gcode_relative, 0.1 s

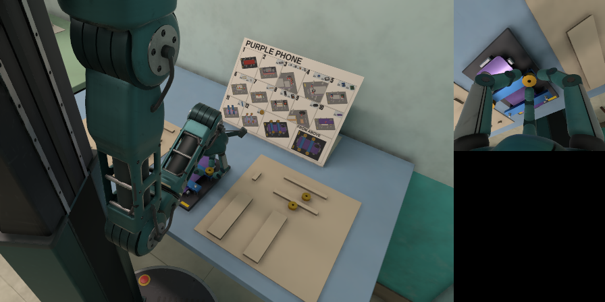R 170 248 54, 0 0 -100, -13 -99 0, 32, tips 0 -25 152, 21 12 152, -21 12 152. Base. Camera 212 -382 719, 0 73 -68, 100 5 6

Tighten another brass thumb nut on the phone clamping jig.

G91 G1 X0.0 Y0.0 Z0.0 A0.0 B0.0 C7.0 S33.3
